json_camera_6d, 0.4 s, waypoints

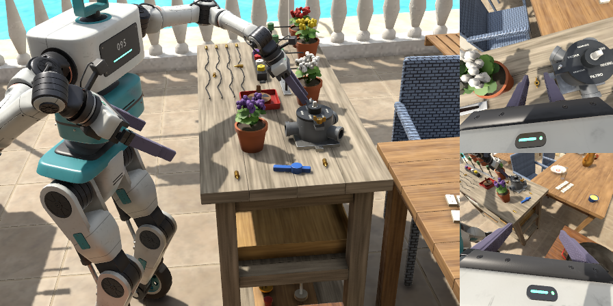R -164 -30 1227, 63 31 72, 55 48 -69, 128. L 254 -193 1971, 59 71 38, -6 51 -86, 41. Base. Camera 932, -5 -86 -51
{"right": {"position": [-0.164, -0.030, 1.227], "rotation": [0.554, -0.822, -0.130, 0.549, 0.478, -0.685], "gripper": 0.128}, "left": {"position": [0.254, -0.193, 1.971], "rotation": [0.801, -0.486, -0.348, -0.064, 0.510, -0.858], "gripper": 0.041}, "base": [0.000, 0.000, 0.000]}

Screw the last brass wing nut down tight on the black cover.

{"right": {"position": [-0.164, -0.030, 1.227], "rotation": [0.554, -0.822, -0.130, 0.549, 0.478, -0.686], "gripper": 0.128}, "left": {"position": [0.255, -0.152, 2.000], "rotation": [0.801, -0.496, -0.335, -0.039, 0.515, -0.856], "gripper": 0.041}, "base": [0.000, 0.000, 0.000]}
